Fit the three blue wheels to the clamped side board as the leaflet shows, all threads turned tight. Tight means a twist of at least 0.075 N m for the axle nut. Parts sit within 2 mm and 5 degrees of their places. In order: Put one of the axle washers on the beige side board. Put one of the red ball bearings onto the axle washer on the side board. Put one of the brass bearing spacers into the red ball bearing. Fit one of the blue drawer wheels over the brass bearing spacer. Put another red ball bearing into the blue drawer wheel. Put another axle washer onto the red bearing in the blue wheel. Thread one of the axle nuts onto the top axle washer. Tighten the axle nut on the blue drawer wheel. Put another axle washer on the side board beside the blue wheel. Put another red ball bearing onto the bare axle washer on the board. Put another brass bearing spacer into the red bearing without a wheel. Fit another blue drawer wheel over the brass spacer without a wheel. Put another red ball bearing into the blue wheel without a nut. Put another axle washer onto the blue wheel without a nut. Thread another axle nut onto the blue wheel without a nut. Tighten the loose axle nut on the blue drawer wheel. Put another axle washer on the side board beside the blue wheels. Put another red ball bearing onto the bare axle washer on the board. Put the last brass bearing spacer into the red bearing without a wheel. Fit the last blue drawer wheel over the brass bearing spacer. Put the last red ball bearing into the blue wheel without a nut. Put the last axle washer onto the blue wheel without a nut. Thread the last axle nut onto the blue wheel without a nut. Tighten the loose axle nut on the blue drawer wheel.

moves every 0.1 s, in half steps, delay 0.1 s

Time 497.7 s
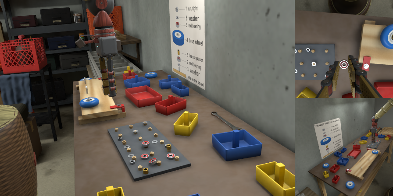C518 R458562474500600499462501593020e381425455

R425502576501498502500
R427504575
R430508573504498503500
R438518562504498503500
R451524548
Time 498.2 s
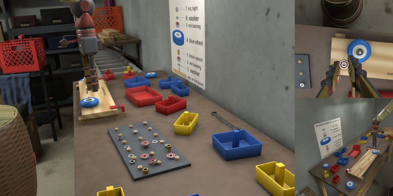C518 R439563494500600498460501592020e371423459

R470528528501498502500
R488528511
R497518499
hold
R498496496502500499500
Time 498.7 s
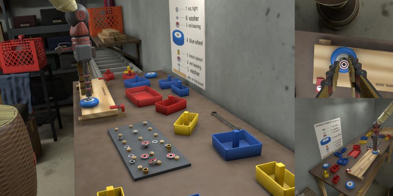C518 R433570501499600499459501591020e373424463

hold
hold
hold
R499500498
R499502498
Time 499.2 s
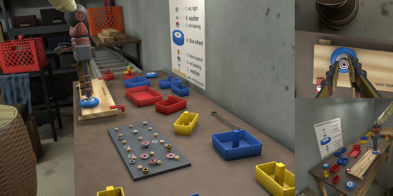C518 R433570501499600499459500591020e373424463

R499502498
R499502498
R498504496
R498504496
hold
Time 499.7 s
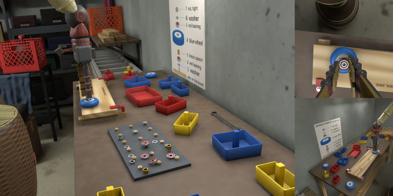C518 R433571501499600499459500591020e373425463

hold
R499502494
R500500491
hold
hold
R498498496
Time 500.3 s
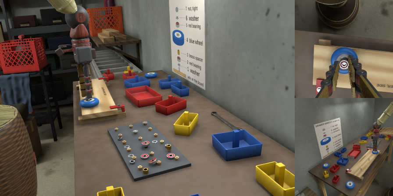C518 R433571501499600499459500591020e373425463

R496500497
hold
hold
R499498498
hold
hold
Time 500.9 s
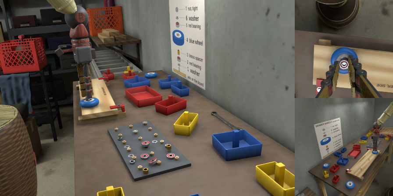C518 R433571501499600499459500591020e373425463

hold
R499498498502500499510
R499498498502500499507
R499498498500500500500
hold
hold
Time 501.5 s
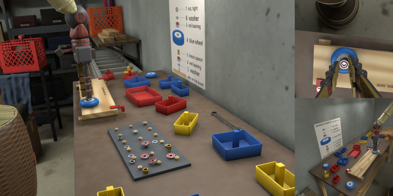C518 R433571501499600499459500591024e373425463

hold
R498492496
R498484496
R498482496
R497488499
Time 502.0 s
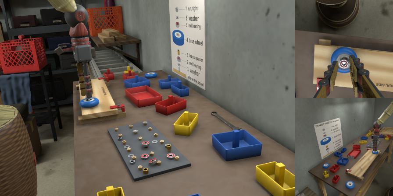C518 R433570501499600499459500591027e373424463

R498496501
hold
R499498498
R499496498500500500486
hold
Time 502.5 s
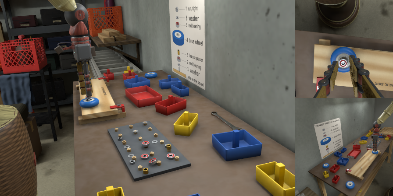C518 R433569501499600499459500591027e372424463

hold
R498498496
hold
hold
hold
